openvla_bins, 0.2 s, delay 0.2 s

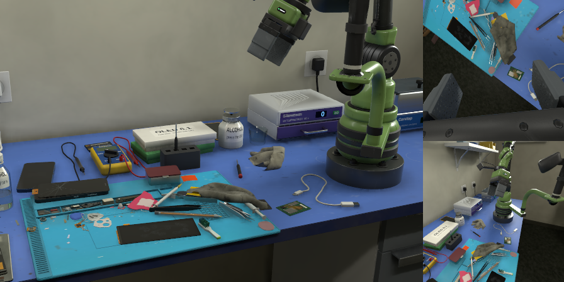R 110 -174 1120, -47 85 23, 40 -3 92, 94. Camera 529, 2 -94 -34

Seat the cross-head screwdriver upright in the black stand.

124 135 132 126 135 124 222
